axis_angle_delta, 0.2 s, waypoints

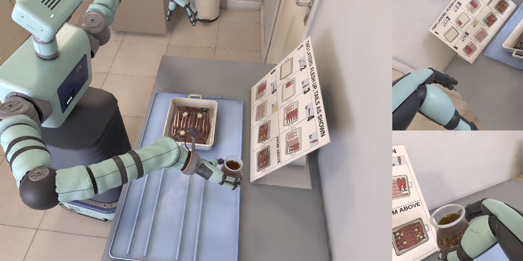R 733 -177 108, 54 60 -59, 75 -66 2, 52, tips 12 8 104, 18 73 105, 3 74 105. L 434 322 225, 0 0 -100, -100 0 0, 81, tips 13 10 103, 18 -89 104, 3 -90 105. Base. Camera 740 -571 827, -16 57 -81, 96 27 0

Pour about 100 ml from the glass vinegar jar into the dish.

right position: -3.8 3.0 0.0; rotation: -0.55 0.47 0.69 4.4; gripper: 3.8; thumb: 0.2 2.1 -0.3; index: 0.0 -1.4 -0.1; middle: 0.0 -0.8 -0.1
left position: 0.0 0.0 0.0; rotation: -0.74 -0.65 0.16 0.1
base: 0.0 0.0 0.0
